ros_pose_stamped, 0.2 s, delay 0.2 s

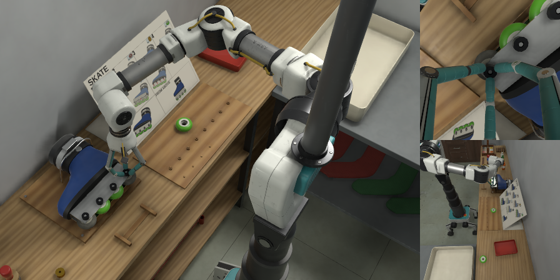R 497 26 97, 0 0 -100, 97 26 0, 16, tips 0 -14 199, 12 7 199, -12 7 199. Base. Camera -178 689 1487, 30 -52 -80, -84 -55 4
pose: {position: {x: 0.4968, y: 0.0260, z: 0.0968}, orientation: {x: -0.609, y: -0.793, z: -0.003, w: 0.000}}
gripper: {position: 0.0160}
thumb: {thumb_x: 0.0000, thumb_y: -0.0144, thumb_z: 0.1987}
index: {index_x: 0.0123, index_y: 0.0075, index_z: 0.1992}
middle: {middle_x: -0.0124, middle_y: 0.0075, middle_z: 0.1995}
base: {forward: 0.0000, left: 0.0000, turn_left: 0.000}

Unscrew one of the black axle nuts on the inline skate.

pose: {position: {x: 0.4964, y: 0.0272, z: 0.0971}, orientation: {x: -0.515, y: -0.857, z: -0.003, w: 0.002}}
gripper: {position: 0.0202}
thumb: {thumb_x: 0.0000, thumb_y: -0.0167, thumb_z: 0.1991}
index: {index_x: 0.0138, index_y: 0.0084, index_z: 0.1994}
middle: {middle_x: -0.0145, middle_y: 0.0089, middle_z: 0.2000}
